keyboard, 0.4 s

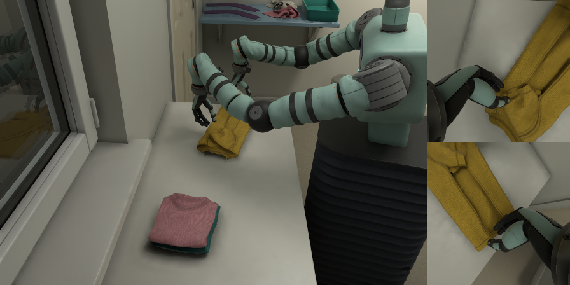R 129 684 1261, 58 81 -6, -81 58 12, 21, tips 12 23 104, 18 56 105, 3 56 105. L -7 679 1091, 53 79 -30, 70 -61 -38, 21, tips 13 -23 105, 18 -56 105, 3 -56 105. Base. Camera 1542, 1 58 82, 100 -1 0

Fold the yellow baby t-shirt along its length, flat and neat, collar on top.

R> d5 r12 w3 i2 q9 j5 z2 L> r13 w10 i2 e5 j5 z2 index 0 -1 0 middle 0 -1 0
